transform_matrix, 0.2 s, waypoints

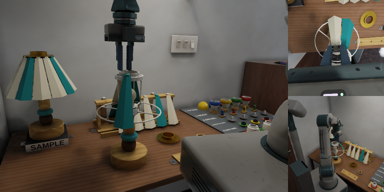R 407 317 1083, 1 1 -100, 24 -97 0, 18. Base. Camera -206 389 1157, 94 -21 -26, -21 -98 2
matrix: 0.971 0.237 0.011 0.407 0.237 -0.972 0.005 0.317 0.012 -0.003 -1.000 1.083; gripper: 0.018
base: 0.000 0.000 0.000

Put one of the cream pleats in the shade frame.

matrix: 0.971 0.238 0.017 0.407 0.238 -0.971 -0.001 0.317 0.017 0.005 -1.000 1.084
